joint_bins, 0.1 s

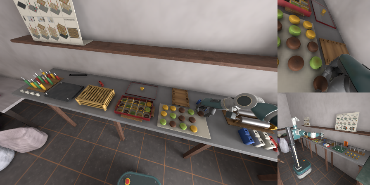R joints 72 79 -85 97 107 -48 -39, 505 -335 30, -1 -1 -100, 69 72 -1, 19, tips 15 23 124, 15 69 125, 7 44 71, -9 40 63, -21 39 57. Torso joints 640. Base. Head 9 46. Camera 132 7 543, 69 11 -72, 15 -99 0

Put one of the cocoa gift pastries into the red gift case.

130 128 129 132 125 126 134 8 128 128 128 128 128 128 128 128 128 128 128 128 128 128 127 128 128 128 128 128 128
